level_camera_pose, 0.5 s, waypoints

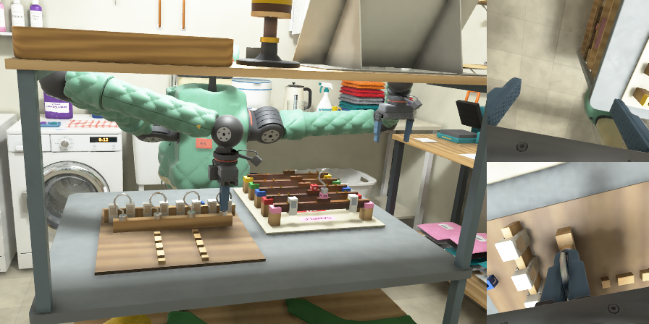R -32 432 1131, 0 100 0, 25 0 -97, 4. L 541 292 1504, 0 100 0, -97 0 -26, 110. Base. Camera 500, 1 26 97, 100 -5 0
R492608533500600500525500403004 L635573626500600500403500474110 B500500500

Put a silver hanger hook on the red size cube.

R495595534500600500527500404000
